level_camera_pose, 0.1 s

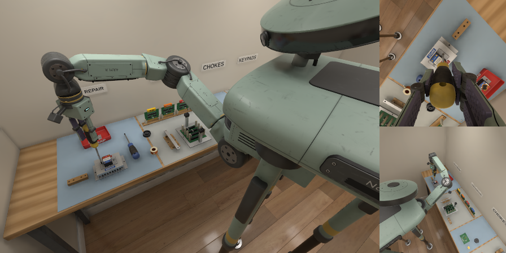R -350 433 463, 0 100 0, -94 0 33, 31. Base. Camera 637, 2 64 77, 100 -3 0
R412608366500600500406500533031 B500500500

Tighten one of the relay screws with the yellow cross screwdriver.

R413609366500600500432500574000
